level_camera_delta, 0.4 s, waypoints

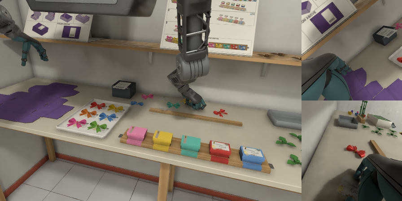R 280 479 974, 20 94 29, 79 2 -61, 27, tips 16 18 107, 16 77 107, 6 43 74, -10 40 66. L -545 228 900, 1 100 1, -39 1 -92, 96, tips 15 12 123, 21 -106 124, 4 -106 125, -13 -107 122. Base. Camera 476, 2 41 91, 100 -5 0

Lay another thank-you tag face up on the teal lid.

R500504499500500500492t500505500i500492501m500500500r500500500 L500500500 B500500500
